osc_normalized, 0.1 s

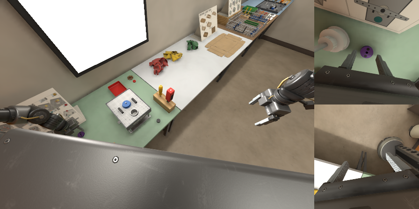R 419 -439 1128, 0 0 -100, -100 6 0, 110. L 243 593 865, 0 0 -100, 80 -60 0, 58. Base. Camera 117 11 1593, 51 7 -86, 15 -99 0

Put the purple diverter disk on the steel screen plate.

[0.000, 0.000, 0.000, 0.000, 0.000, 0.000, -1.00, -0.001, 0.000, -0.009, 0.000, 0.000, 0.000, -0.05, 0.000, 0.000, 0.000]
